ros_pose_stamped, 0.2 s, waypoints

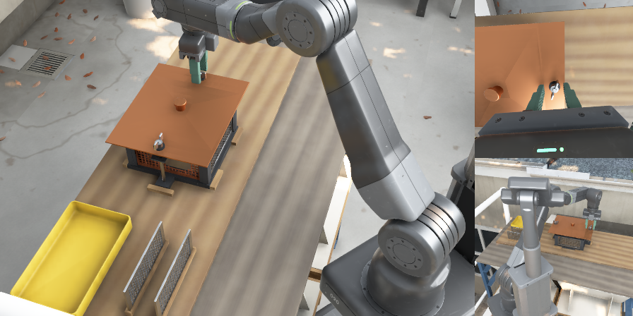R 155 -614 1002, 0 0 -100, -77 -64 0, 38. Camera 689 357 1894, -37 -57 -73, -83 55 -1
pose: {position: {x: 0.1550, y: -0.6144, z: 1.0019}, orientation: {x: -0.905, y: 0.426, z: -0.001, w: 0.002}}
gripper: {position: 0.0379}

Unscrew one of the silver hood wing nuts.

pose: {position: {x: 0.1528, y: -0.6148, z: 1.0078}, orientation: {x: -0.904, y: 0.427, z: -0.001, w: 0.002}}
